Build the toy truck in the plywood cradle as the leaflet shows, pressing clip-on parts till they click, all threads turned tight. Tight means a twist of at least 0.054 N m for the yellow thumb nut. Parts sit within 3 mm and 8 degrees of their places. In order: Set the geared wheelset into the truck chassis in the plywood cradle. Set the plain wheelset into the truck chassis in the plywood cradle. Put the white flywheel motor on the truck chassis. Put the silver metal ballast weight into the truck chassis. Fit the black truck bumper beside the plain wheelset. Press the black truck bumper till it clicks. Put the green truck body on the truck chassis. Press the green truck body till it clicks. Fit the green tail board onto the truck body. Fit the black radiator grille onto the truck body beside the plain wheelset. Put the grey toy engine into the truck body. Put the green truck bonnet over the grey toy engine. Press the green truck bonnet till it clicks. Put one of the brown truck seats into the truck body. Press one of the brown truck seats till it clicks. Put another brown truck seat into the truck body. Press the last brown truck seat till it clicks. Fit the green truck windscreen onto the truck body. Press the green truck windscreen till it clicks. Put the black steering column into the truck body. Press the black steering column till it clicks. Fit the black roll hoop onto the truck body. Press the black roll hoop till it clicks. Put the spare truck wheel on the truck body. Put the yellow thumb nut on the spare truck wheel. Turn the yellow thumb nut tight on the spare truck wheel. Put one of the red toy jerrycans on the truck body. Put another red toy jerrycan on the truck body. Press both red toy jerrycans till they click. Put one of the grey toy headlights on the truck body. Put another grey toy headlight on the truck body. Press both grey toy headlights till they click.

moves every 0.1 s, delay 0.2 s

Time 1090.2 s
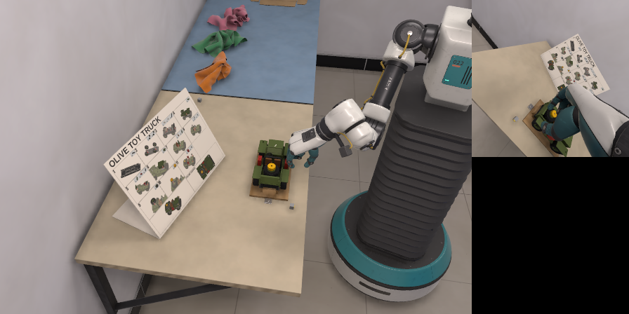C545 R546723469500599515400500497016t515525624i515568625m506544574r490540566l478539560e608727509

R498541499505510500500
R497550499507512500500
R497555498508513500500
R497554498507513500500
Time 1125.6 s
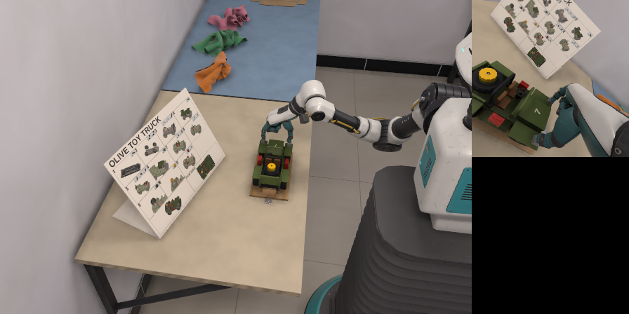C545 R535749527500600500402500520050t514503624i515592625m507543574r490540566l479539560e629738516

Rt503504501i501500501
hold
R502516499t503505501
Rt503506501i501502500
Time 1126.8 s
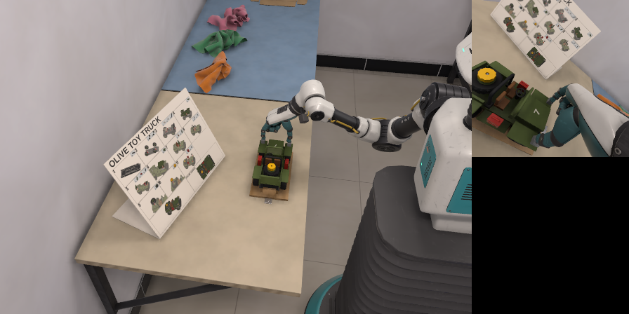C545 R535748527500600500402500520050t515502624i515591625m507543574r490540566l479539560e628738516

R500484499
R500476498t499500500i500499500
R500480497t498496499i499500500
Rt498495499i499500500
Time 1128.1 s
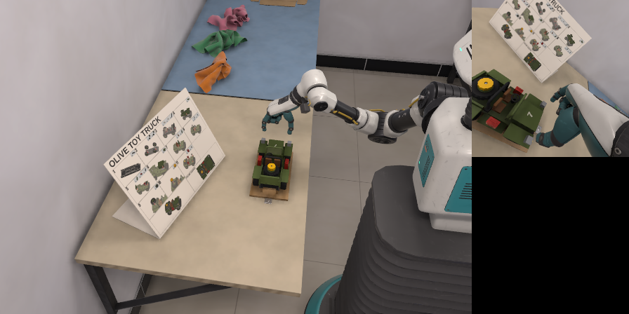C545 R535737528500600500402500521050t515503624i515592625m507543574r490540566l479539560e626734521

R507461535500514500500t500494499
R506464533500513500500
R505472526500511500500
R503481517500507500500
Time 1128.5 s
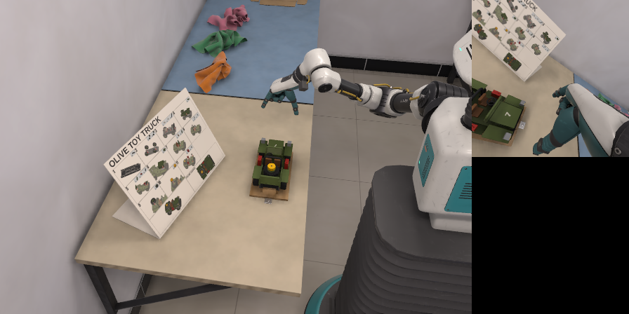C545 R538723541500600500407500538072t515487623i515606623m507543574r490540566l479539560e629719537

hold
hold
hold
hold
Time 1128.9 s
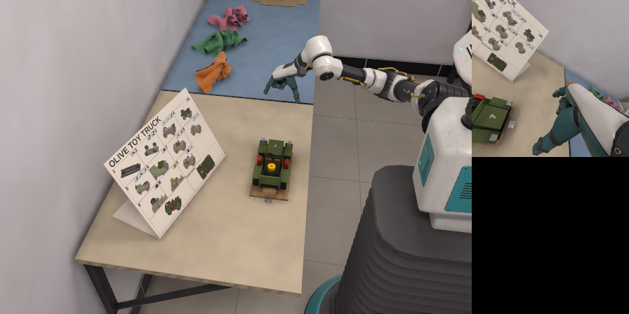C545 R539717547500600499411500545073t515487623i515606623m507543574r490540566l479539560e632707544

hold
hold
hold
hold
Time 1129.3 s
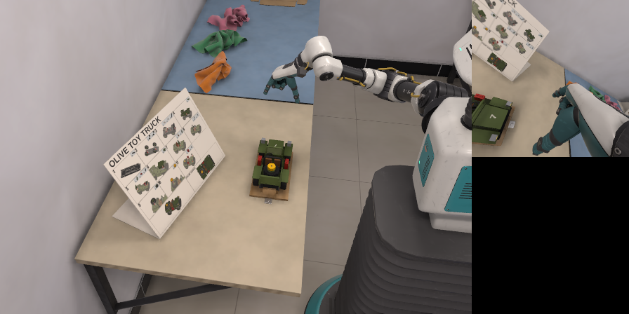C545 R539717547500600500411500545072t515487623i515606623m507543574r490540566l479539560e632707544

hold
hold
hold
hold
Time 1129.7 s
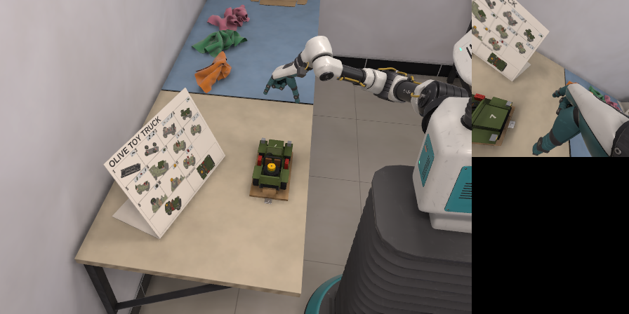C545 R539717547500600500411500545072t515487623i515606623m507543574r490540566l479539560e632707544

done
